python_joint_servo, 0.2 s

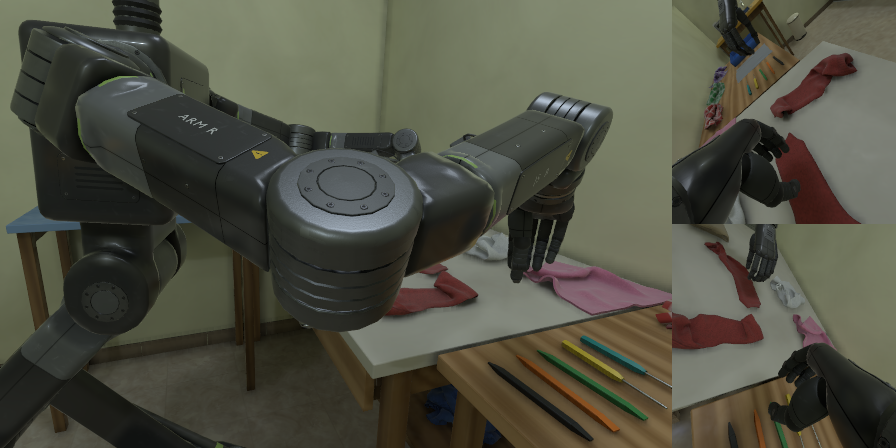R joints 69 40 -54 81 84 -72 -25, 570 -180 942, 0 0 -100, 53 85 0, 37, tips 15 21 124, 21 73 125, 4 73 125, -12 73 122, -28 75 109. L joints 71 43 -67 74 101 -71 -54, 547 206 885, -1 3 -100, -20 98 3, 40, tips 15 -19 125, 21 -74 126, 4 -74 125, -13 -76 122, -27 -77 109. Torso joints 280. Base. Camera 235 -663 1139, 13 96 -26, 99 -12 4
right.servo_j([1.205, 0.695, -0.950, 1.421, 1.467, -1.257, -0.445])
right.gripper.move(0.037)
right.move_thumb(0.015, 0.021, 0.124)
right.move_index(0.021, 0.073, 0.125)
right.move_middle(0.004, 0.073, 0.125)
right.move_ring(-0.012, 0.073, 0.122)
right.move_little(-0.028, 0.075, 0.109)
left.servo_j([1.241, 0.743, -1.163, 1.295, 1.757, -1.242, -0.949])
left.gripper.move(0.040)
left.move_thumb(0.015, -0.019, 0.125)
left.move_index(0.021, -0.074, 0.126)
left.move_middle(0.004, -0.074, 0.125)
left.move_ring(-0.013, -0.076, 0.122)
left.move_little(-0.027, -0.077, 0.109)
torso.move(0.280)
base.move(0.000, 0.000, 0.000)

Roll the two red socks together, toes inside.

right.move_middle(0.004, 0.072, 0.125)
right.move_ring(-0.012, 0.072, 0.121)
right.move_little(-0.027, 0.076, 0.109)
left.servo_j([1.252, 0.665, -1.171, 1.237, 1.729, -1.231, -0.938])
left.move_thumb(0.015, -0.019, 0.124)
left.move_index(0.021, -0.075, 0.126)
left.move_middle(0.004, -0.074, 0.126)
left.move_ring(-0.013, -0.075, 0.122)
